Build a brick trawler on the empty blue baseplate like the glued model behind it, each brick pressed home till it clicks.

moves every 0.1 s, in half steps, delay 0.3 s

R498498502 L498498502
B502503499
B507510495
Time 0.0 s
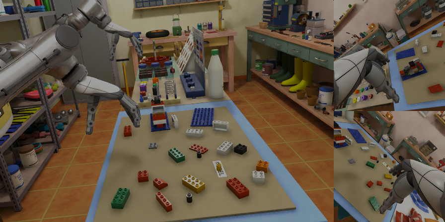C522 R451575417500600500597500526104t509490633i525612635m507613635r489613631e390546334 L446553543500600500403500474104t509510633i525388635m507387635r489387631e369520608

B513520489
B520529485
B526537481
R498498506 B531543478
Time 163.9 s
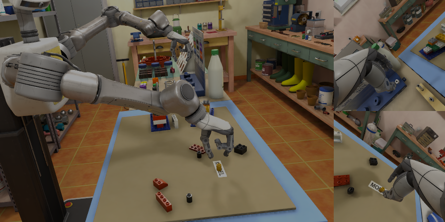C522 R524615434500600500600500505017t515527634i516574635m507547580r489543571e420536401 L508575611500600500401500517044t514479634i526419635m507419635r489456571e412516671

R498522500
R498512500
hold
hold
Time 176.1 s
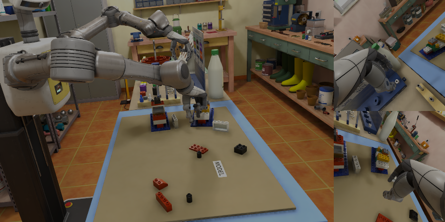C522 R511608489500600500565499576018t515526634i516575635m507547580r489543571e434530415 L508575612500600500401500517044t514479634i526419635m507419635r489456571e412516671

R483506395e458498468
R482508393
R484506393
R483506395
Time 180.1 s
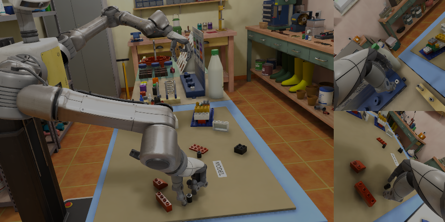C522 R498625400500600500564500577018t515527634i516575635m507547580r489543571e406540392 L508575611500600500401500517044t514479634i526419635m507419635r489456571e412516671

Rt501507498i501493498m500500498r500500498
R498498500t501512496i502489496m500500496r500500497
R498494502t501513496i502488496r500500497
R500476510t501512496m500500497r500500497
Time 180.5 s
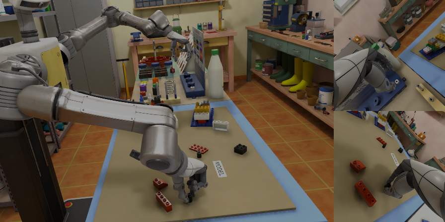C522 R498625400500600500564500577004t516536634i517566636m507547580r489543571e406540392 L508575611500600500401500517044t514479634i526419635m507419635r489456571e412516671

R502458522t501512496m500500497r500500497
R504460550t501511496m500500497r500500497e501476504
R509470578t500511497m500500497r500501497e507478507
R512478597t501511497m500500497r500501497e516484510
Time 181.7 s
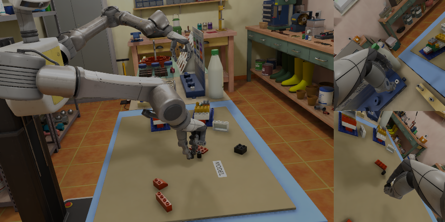C522 R504614440500600499564501577002t517538633i518564635m507548569r489545561e411532396 L508575611500600500401500517044t514479634i526419635m507419635r489456571e412516671

R512486608t501512497
R514484607t501512497
R512486608t501512497e555494550
R512486606
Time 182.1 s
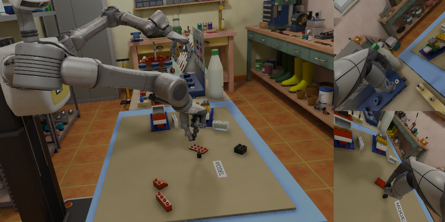C522 R507611463499600500565501576002t517538633i518564635m507548567r489547560e421529403 L508575611500600500401500517044t514479634i526419635m507419635r489456571e412516671

R512484608
R512486608
R514486605
R514486605e552504570
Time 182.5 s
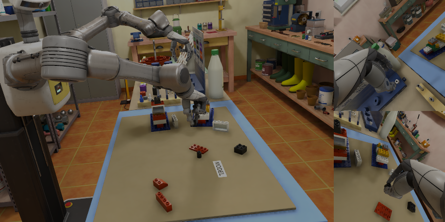C522 R511608487499600500565501576002t516538634i518565635m507548567r489547560e432528413 L508575612500600500401500517044t514479634i526419635m507419635r489456571e412516671

R512486606e551502577
R512486606e547506577
R512490606e544510580
R513492601e540512584
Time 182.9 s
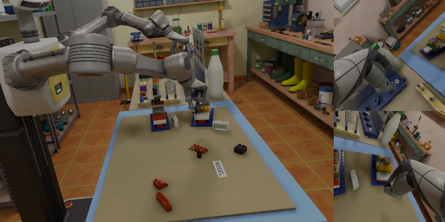C522 R514606511499600500565501576002t516538634i518565635m507548567r489547560e443529427 L508575612500600500401500517044t514479634i526419635m507419635r489456571e412516671

R512498593e534514580
R508506570502502498500e525514563
R503512542e517518544
R501510516
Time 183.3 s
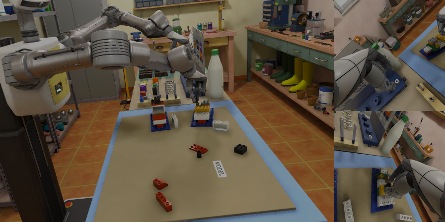C522 R518604534499600500565501576002t516538634i518565635m507548567r489547560e453530444 L508575612500600500401500517044t514479634i526419635m507419635r489456571e412516671

R498502502
hold
hold
hold
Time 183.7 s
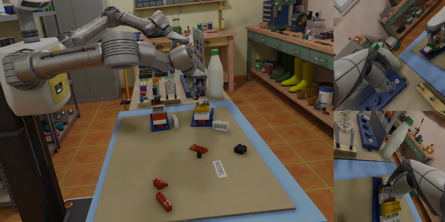C522 R519606546500600500565500576002t516538634i518565635m507548567r489547560e456533453 L508575612500600500401500517044t514479634i526419635m507419635r489456571e412516671

hold
hold
R497500492
hold
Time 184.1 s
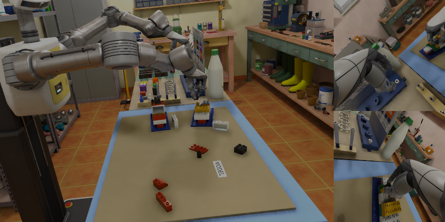C522 R519606546500600500565500576002t516538634i518565635m507548567r489547560e456533453 L508575612500600500401500517044t514479634i526419635m507419635r489456571e412516671

hold
hold
R497504494
R498510490
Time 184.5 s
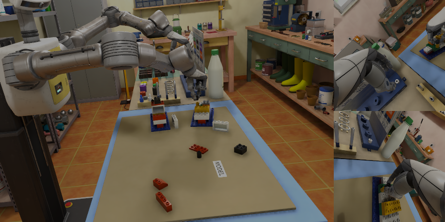C522 R519606545500600500565500576002t516538634i518565635m507548567r489547560e456533453 L508575612500600500401500517044t514479634i526419635m507419635r489456571e412516671

R499512492
R497508496
R496504499
hold
R498500498
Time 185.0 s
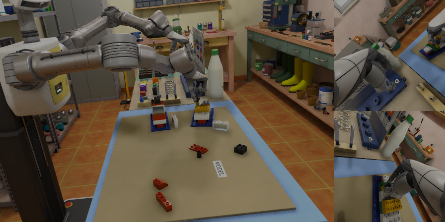C522 R519608544500600500565500576002t516538634i518565635m507548567r489547560e456534452 L508575612500600500401500517044t514479634i526419635m507419635r489456571e412516671

hold
hold
hold
hold
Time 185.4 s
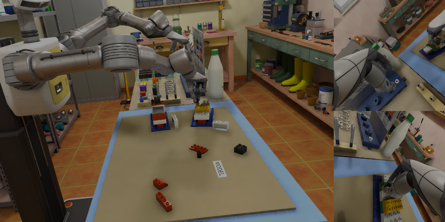C522 R519609544500600500565500576002t516538634i517565635m507548567r489547560e456535452 L508575612500600500401500517044t514479634i526419635m507419635r489456571e412516671

hold
R498500500
hold
R498500500
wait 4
Rt502512496i501490497
hold
hold
R500500500
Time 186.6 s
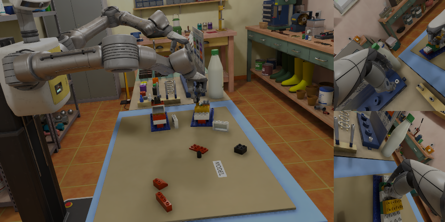C522 R519609544500600500565500576002t516538634i517564635m507548567r489547560e456535452 L508575612500600500401500517044t514479634i526419635m507419635r489456571e412516671

R500500502
hold
hold
R498498498500500500500
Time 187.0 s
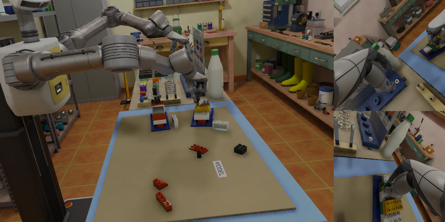C522 R519609545500600500565500576002t517538634i517565635m507548567r489547560e456535453 L508575612500600500401500517044t514479634i526419635m507419635r489456571e412516671

hold
hold
hold
hold
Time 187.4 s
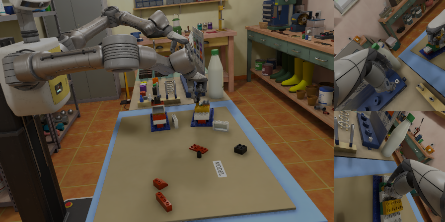C522 R520609545500600500565500576002t517538634i517565635m507548567r489547560e457535453 L508575612500600500401500517044t514479634i526419635m507419635r489456571e412516671

R498504498
R498508498
R498508498
R498508498
R498508498
R498508498
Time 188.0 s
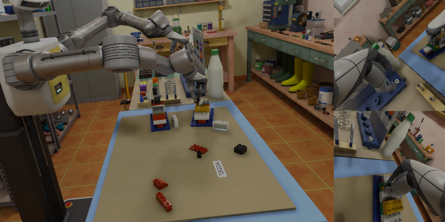C522 R520609545500600500565500576002t517539633i517565635m507548567r489547560e457535453 L508575612500600500401500517044t514479634i526419635m507419635r489456571e412516671

hold
hold
R498504498
R498500498
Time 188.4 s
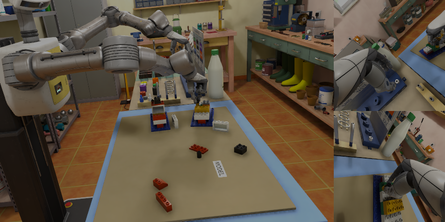C522 R520610545500600500565500576002t517538633i517565635m507548567r489547560e457536453 L508575612500600500401500517044t514479634i526419635m507419635r489456571e412516671

R498500498
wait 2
Rt501506498i501494498
R498500498t500499500i500499500
Ri500501500
hold
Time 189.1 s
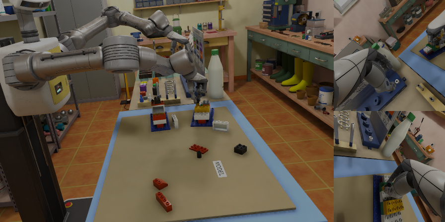C522 R520610545500600500565500576004t516537634i517566635m507548567r489547560e457536453 L508575612500600500401500517044t514479634i526419635m507419635r489456571e412516671

Rt500499500i500501500
Ri500501500
Rt499495500i500505500m500500501
Rt499492500i500508500m500500502r500498505
Rm500499507r500497507
Rt499495500i499503500r500497507
Rm500500507r500499506
Rm500500503
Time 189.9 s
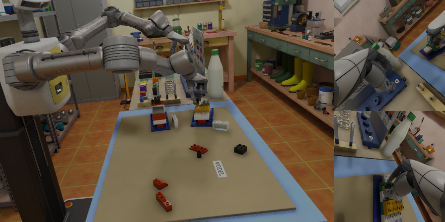C522 R520610545500600500565500576014t515530634i517573635m507548569r489545563e457536453 L508575612500600500401500517044t514479634i526419635m507419635r489456571e412516671

Rm500500502
Rm500500502r500500501
hold
Rm500500502
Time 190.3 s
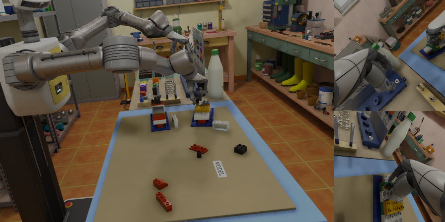C522 R520610545500600500565500576017t515527634i516575635m507547577r489544571e457536453 L508575612500600500401500517044t514479634i526419635m507419635r489456571e412516671

Rm500500502
Rm500500502
R498488498
R497470496
R494460479500506500500
R491460445500514500500
R490474418500522500500e476480441
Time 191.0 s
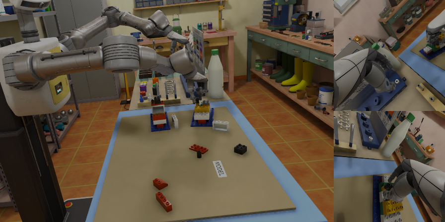C522 R520608545500600500565500576017t515527634i516574635m507547580r489544571e457535453 L508575612500600500401500517044t514479634i526419635m507419635r489456571e412516671

R489496409500528500500e473494438
R488512407500530502500e474508440
R490518404500530502500e469514436
R490516402500532500500e467516439
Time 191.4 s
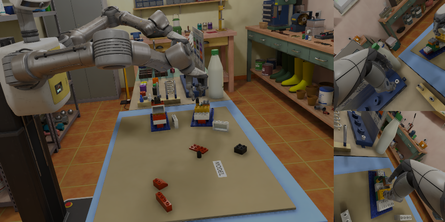C522 R518602532501600500574499567017t515527634i516574635m507547580r489544571e453530444 L508574612500600500401500517044t514479634i526419635m507419635r489456571e412515671

R487516401500532500500e466516443
R487516399498530500500e465510447
R489516398498530500500e463510449
R489516400500532500500e464510455
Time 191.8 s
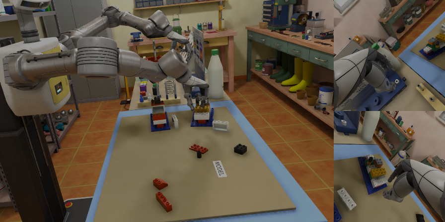C522 R516606511500600501588499547017t515527634i516574635m507547580r489544571e445532429 L508575612500600500401500517044t514479634i526419635m507419635r489456571e412516671

R487518401500532502500
R489516400500530500500
R489516400498530500500
R488516403498530500500
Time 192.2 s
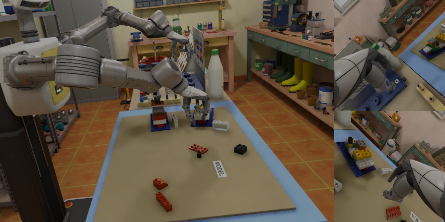C522 R514609491500600500596500527017t515527634i516574635m507547580r489544571e436534416 L508575612500600500401500517044t514479634i526419635m507419635r489456571e412516671

R488514405500530500500e467498473
R490512416500526500500e472498478
R493508436498520500500
R493506461498512500500
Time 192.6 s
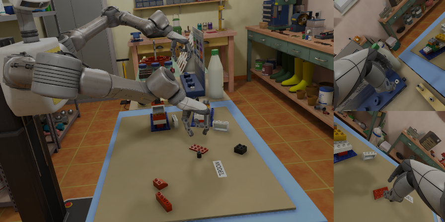C522 R512613467500600500600500501017t515527634i516574635m507547580r489544571e426536406 L508575611500600500401500517044t514479634i526419635m507419635r489456571e412516671

R498502486500506500500
hold
R498498502
hold
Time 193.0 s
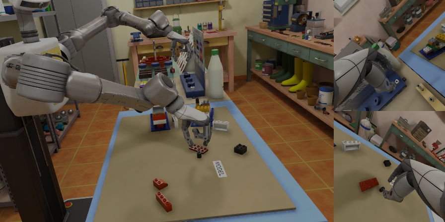C522 R511615454500600500599500488017t515527634i516574635m507547580r489544571e420536402 L508575611500600500401500517044t514479634i526419635m507419635r489456571e412516671

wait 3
R498498502
hold
R498498502
hold
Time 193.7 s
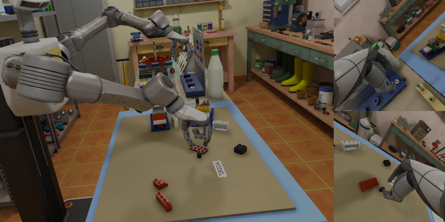C522 R511615455500600500599500488017t515527634i516574635m507547580r489544571e420536402 L508575611500600500401500517044t514479634i526419635m507419635r489456571e412516671

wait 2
R498510500
R498524500
R498530498
R498530498
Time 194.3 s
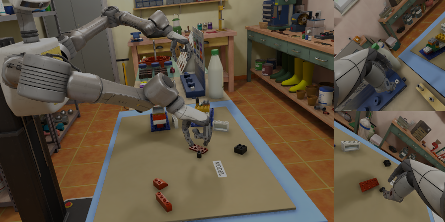C522 R511615455500600500599500488017t515527634i516574635m507547580r489544571e421536402 L508575611500600500401500517044t514479634i526419635m507419635r489456571e412516671

R496526501
R496522501
R498512500
hold
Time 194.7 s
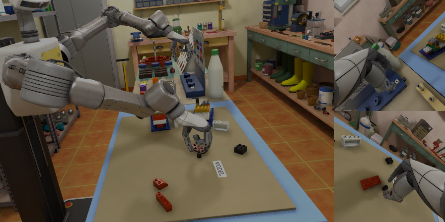C522 R511622455500600500599500488017t515527634i516574635m507547580r489544571e422540402 L508575611500600500401500517044t514479634i526419635m507419635r489456571e412516671

hold
hold
R498498500t500502500i500498500
R498500500t501505501i500495501
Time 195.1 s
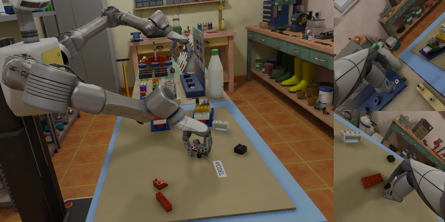C522 R511625455500600500599500488017t515527634i516574635m507547580r489544571e422542402 L508575611500600500401500517044t514479634i526419635m507419635r489456571e412516671

Rt501509501i500491501
Rt502510500i501489500
Rt501504499i501494499
Rt501509498i502490497m500500498r500500498
Rt501513496i502487495m500500496r500500497
R498494502t501515495i502486495r500500497
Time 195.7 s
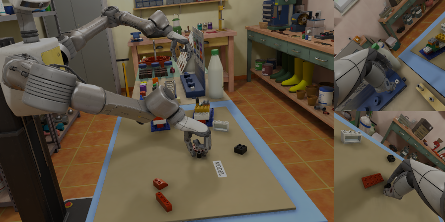C522 R511625455500600500599500488005t516535635i517566636m507547580r489544571e422542402 L508575611500600500401500517044t514479634i526419635m507419635r489456571e412516671

R499478506t501514495m500500497r500500497
R499460516500502500500t501514496m500500497r500500497e507478507
R501456542500510500500t501514496m500500497r500500497e526480522
R506462570500520500500t501514496m500500497r500500497e549492540
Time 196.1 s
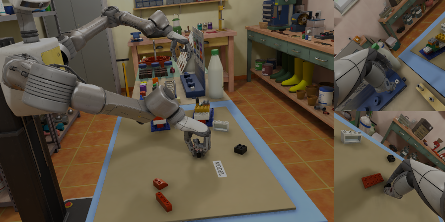C522 R511625455500600500599500488002t516537634i517563635m507547576r489544568e422542402 L508575611500600500401500517044t514479634i526419635m507419635r489456571e412516671

R507470590498526500500t501514496m500500497r500501497e566502558
R508474598498528500500t501514496m500500497r500501497e573502571
R507476602500526500500t501514496m500500497
R507474602500526500500t501514496m500500497r500501498
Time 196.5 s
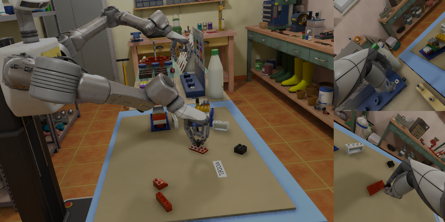C522 R512617464500600501598500480002t516537634i517563635m507547573r489544565e427538406 L508574611500600500401500517044t514479634i526419635m507419635r489456571e412515671

R507474600500528500500t501514496m500501498
R507476600500526500500t501514496m500501498r500501499e563500601
R507476600500526500500t501514495r500501499e556492602
R507476600500526500500t501514495
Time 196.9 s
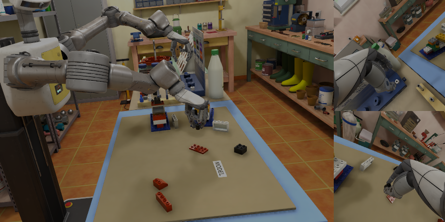C522 R514612486500600500592500460002t516537634i517563635m507548569r489545561e442539422 L508575612500600500401500517044t514479634i526419635m507419635r489456571e412516671

R506476598498526500500t501514495
R506474598500528500500t501514496
R506474598500528500500t501514496e528500619
R506476598500526500500t501514496i502487496e521500624
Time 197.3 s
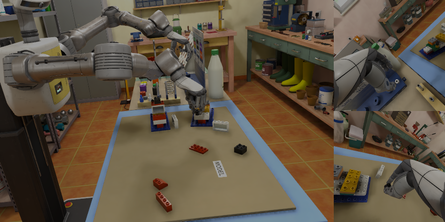C522 R516607508500600500582500442003t516537634i517564635m507549568r489546560e454538444 L508575612500600500401500517044t514479634i526419635m507419635r489456571e412516671

R506476598500526500500t501514496e511498624
R507482590500524500500t501514495
R504496562500516498500t501513495
R501510532500510498500t501513495
